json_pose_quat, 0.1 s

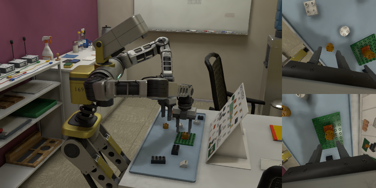R 448 -64 64, 0 0 -100, 99 -14 0, 46. L 354 87 68, 0 0 -100, 61 -79 0, 47. Base. Camera 411 -1484 742, -12 94 -33, 99 13 1
{"right": {"position": [0.448, -0.064, 0.064], "rotation": [0.002, 0.756, 0.655, 0.000], "gripper": 0.046}, "left": {"position": [0.354, 0.087, 0.068], "rotation": [0.000, -0.946, -0.323, -0.001], "gripper": 0.047}, "base": [0.000, 0.000, 0.000]}

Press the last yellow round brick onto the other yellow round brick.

{"right": {"position": [0.426, -0.107, 0.070], "rotation": [0.000, 0.756, 0.655, -0.001]}, "left": {"position": [0.353, 0.080, 0.057]}}
